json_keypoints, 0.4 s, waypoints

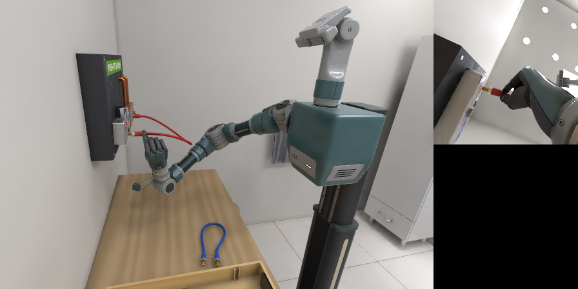R 579 -249 371, 27 -47 84, -4 87 49, 0, tips 14 40 124, 17 52 126, 7 45 62, -10 44 56, -23 42 51. Base. Camera 538 575 635, -25 -90 -34, -97 25 6
{"arm": {"points": [545.9, -192.9, 270.5, 579.0, -257.6, 366.5, 578.2, -240.2, 376.4], "thumb": [14.3, 39.5, 123.8], "index": [16.8, 51.9, 125.8], "middle": [6.5, 45.4, 62.2], "ring": [-10.5, 43.7, 55.7], "little": [-22.5, 42.4, 50.8]}, "base": [0.0, 0.0, 0.000]}

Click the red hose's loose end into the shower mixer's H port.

{"arm": {"points": [553.9, -193.0, 270.6, 587.5, -257.8, 366.4, 586.6, -240.0, 376.6], "thumb": [18.1, 66.9, 111.2], "index": [22.6, 21.5, 109.7], "middle": [6.5, 45.7, 62.2], "ring": [-10.6, 43.7, 55.6], "little": [-22.1, 42.3, 50.9]}, "base": [-0.2, 0.0, 0.000]}
